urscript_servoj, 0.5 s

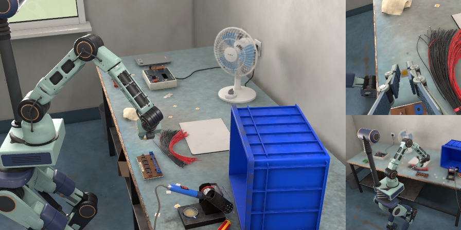R joints 7 40 -13 103 49 74 30, 469 57 842, -13 71 -70, 98 20 1, 17. Torso joints 263. Base. Camera 529 -1643 1831, 3 88 -47, 100 -5 -3
servoj([0.1188, 0.7049, -0.2184, 1.7920, 0.8625, 1.2919, 0.5198])
rq_move(223)
set_torso([0.263])
set_base([0.000, 0.000, 0.0000])

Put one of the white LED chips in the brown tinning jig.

servoj([0.2539, 0.8014, -0.2938, 1.6551, 0.7861, 1.4277, 0.4177])
rq_move(227)
